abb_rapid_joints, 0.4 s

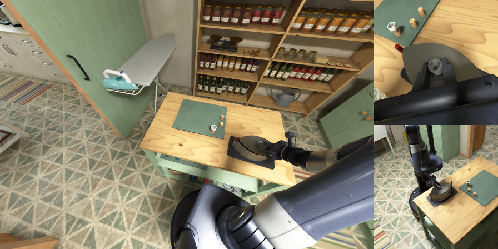R joints 24 39 111 75 49 40, 475 -6 913, 44 61 -66, 81 -58 1, 25. Torso joints 508. Base. Camera 5 189 1524, 51 29 -81, 49 -87 0
MoveAbsJ [24.0,38.5,111.3,74.9,49.4,39.6], vmax, fine, tool0;
g_MoveTo 25.3;
Set_torso [508.1];
Set_base [0.0,0.0,0.0];

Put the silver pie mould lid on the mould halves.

MoveAbsJ [23.4,38.1,112.2,75.8,49.0,39.1], vmax, fine, tool0;
g_MoveTo 0.4;
Set_base [0.0,0.1,0.0];
